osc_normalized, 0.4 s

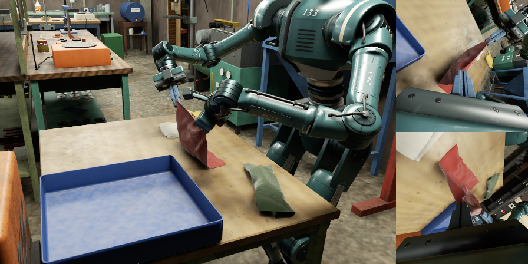R 468 -148 153, -1 67 -74, -87 36 34, 2. L 471 57 154, 0 -79 -61, -71 -43 56, 2. Base. Camera 873 958 518, -37 -85 -37, -92 40 2

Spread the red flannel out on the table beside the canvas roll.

[0.221, 0.004, -0.141, 0.003, 0.102, -0.104, 0.95, 0.218, -0.002, -0.137, 0.103, 0.109, 0.089, 0.95, 0.000, 0.000, 0.000]
